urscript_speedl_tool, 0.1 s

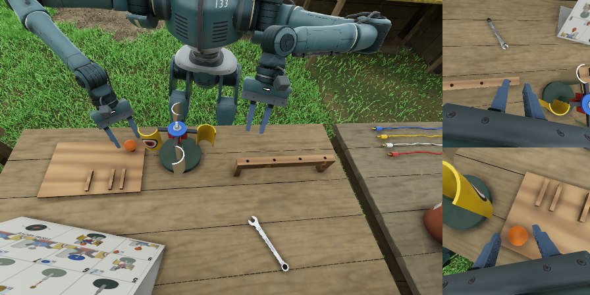R -258 590 395, 30 88 -37, -77 0 -64, 58. L 133 427 346, -9 87 -49, -98 0 18, 26. Base. Camera 1462, 8 84 54, 100 -10 0

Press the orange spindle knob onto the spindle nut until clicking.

speedl(in_tool([-0.030, 0.001, 0.064, 0.00, 0.00, 0.00]), a=5) # right
rq_move(120) # right
speedl(in_tool([0.000, 0.000, 0.000, 0.00, 0.00, 0.00]), a=5) # left
rq_move(195) # left
set_base([0.000, 0.000, 0.00])
